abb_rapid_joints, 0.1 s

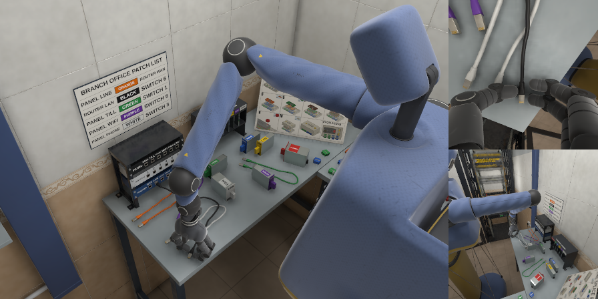R joints 93 -4 -124 107 -57 -7 -6, 515 177 6, 0 1 -100, -91 -42 0, 18, tips 0 -21 159, 15 19 160, -15 19 160. Torso joints 889. Base. Camera -125 637 1205, 54 -51 -67, -69 -73 1
MoveAbsJ [92.8,-4.4,-123.5,107.4,-56.5,-7.1,-5.7], vmax, fine, tool0;
g_MoveTo 17.5;
Set_thumb [0.0,-20.7,158.6];
Set_index [15.2,19.4,160.2];
Set_middle [-15.2,19.3,160.1];
Set_torso [889.1];
Set_base [0.0,0.0,0.0];

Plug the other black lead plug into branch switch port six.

MoveAbsJ [92.8,-4.3,-123.5,107.3,-56.6,-6.8,-5.7], vmax, fine, tool0;
g_MoveTo 17.8;
Set_thumb [0.0,-21.3,158.5];
Set_index [15.2,18.8,160.3];
Set_middle [-15.2,18.9,160.3];
Set_base [0.1,0.0,0.0];
